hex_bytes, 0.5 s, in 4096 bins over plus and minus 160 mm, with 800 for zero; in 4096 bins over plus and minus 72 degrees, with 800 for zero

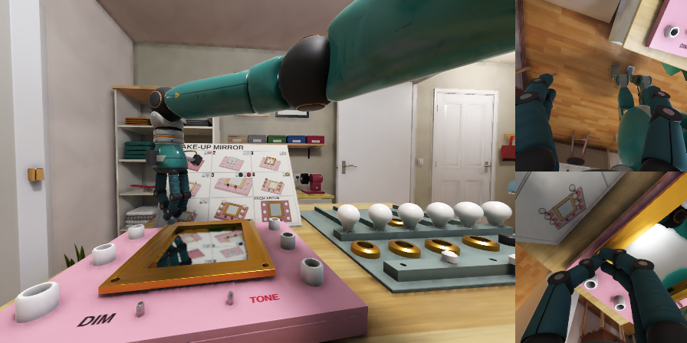R -194 99 380, 0 100 0, 86 0 -51, 0, tips 0 -6 146, 12 6 147, -12 6 147. L -358 -45 14, 0 100 0, 94 0 34, 126, tips 0 75 145, 12 -74 147, -12 -74 147. Base. Head -20 2. Camera 173, 0 3 100, 100 0 0

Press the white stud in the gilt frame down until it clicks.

7FF7FA882800800800FFF80091C75280071578C800715789800800800800800800000800800800800800800800800800800800800800800
